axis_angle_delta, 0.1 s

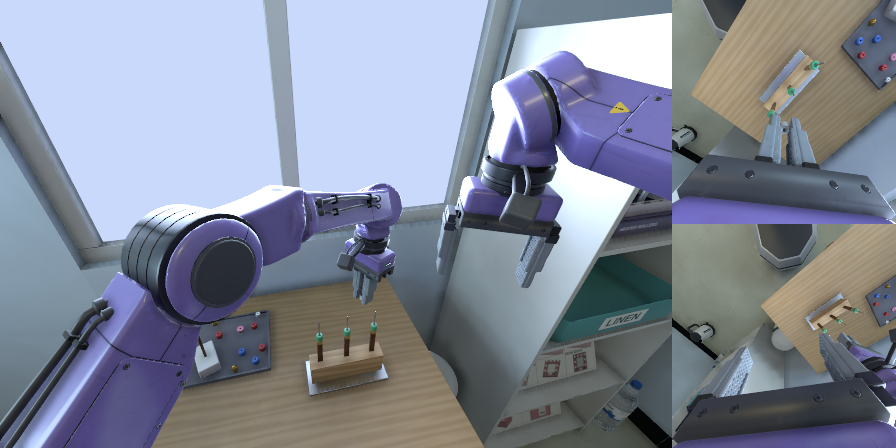R 478 -101 449, 0 0 -100, 0 100 0, 94. L 584 72 255, -7 5 -100, 54 84 0, 14. Base. Camera 137 22 698, 83 21 -51, 24 -97 0

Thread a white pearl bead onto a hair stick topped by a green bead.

right position: 0.0 0.0 0.0
left position: 0.5 -3.4 -0.7; rotation: -0.96 -0.27 -0.12 0.3; gripper: 0.0
base: 0.0 0.0 0.0
